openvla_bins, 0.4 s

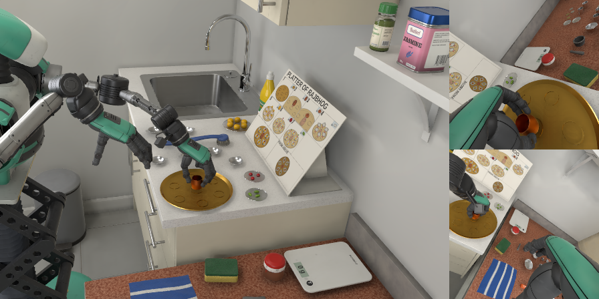R -244 25 1064, -6 87 50, 99 -3 17, 96, tips 15 -12 123, 21 106 124, 4 106 125, -13 107 122, -28 104 102. L -85 96 1380, -5 86 51, -98 -14 14, 32, tips 15 -22 124, 24 -68 125, 6 -70 125, -10 -41 59, -22 -41 54. Base. Camera 813, 6 -87 -50

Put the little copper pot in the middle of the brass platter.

128 128 128 128 128 128 255 128 128 128 128 128 128 128 128 128 128 128 128 128 128 128 129 134 131 128 128 128 45 128 128 128 128 128 128 128 128 128 128 128 128 128 128 128 128 128 128
